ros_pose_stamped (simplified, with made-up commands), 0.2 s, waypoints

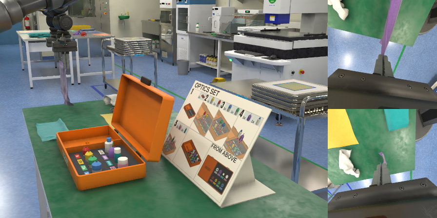R 529 -59 246, 0 0 -100, -93 38 0, 2. L 612 146 246, 0 0 -100, -93 37 0, 2. Base. Camera -403 -1617 543, 69 67 -28, 69 -72 0
right_pose: {position: {x: 0.5291, y: -0.0591, z: 0.2457}, orientation: {x: -0.558, y: 0.830, z: 0.001, w: 0.001}}
right_gripper: {position: 0.0024}
left_pose: {position: {x: 0.6120, y: 0.1465, z: 0.2461}, orientation: {x: -0.561, y: 0.828, z: 0.000, w: 0.002}}
left_gripper: {position: 0.0024}
base: {forward: 0.0000, left: 0.0000, turn_left: 0.000}

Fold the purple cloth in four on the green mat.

right_gripper: {position: 0.0000}
left_pose: {position: {x: 0.6120, y: 0.1464, z: 0.2461}, orientation: {x: -0.561, y: 0.828, z: 0.000, w: 0.001}}
left_gripper: {position: 0.0000}
